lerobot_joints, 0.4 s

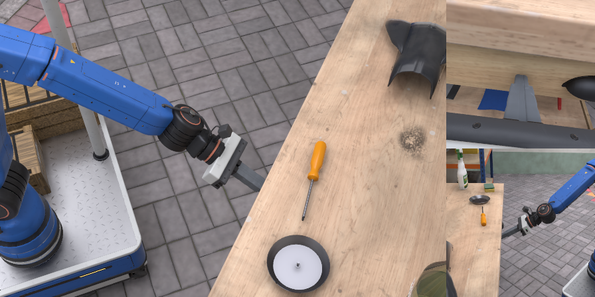R joints -66 8 119 -105 19 118, 651 591 42, 60 62 -51, 71 -71 -1, 0. Camera 1285 255 1191, -56 19 -80, 35 94 -2
{"j1.pos": -66.5, "j2.pos": 7.7, "j3.pos": 119.3, "j4.pos": -105.0, "j5.pos": 18.6, "j6.pos": 117.6, "grip.pos": 0}

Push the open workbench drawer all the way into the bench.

{"j1.pos": -65.4, "j2.pos": 10.1, "j3.pos": 116.3, "j4.pos": -105.2, "j5.pos": 17.9, "j6.pos": 117.0, "grip.pos": 0}
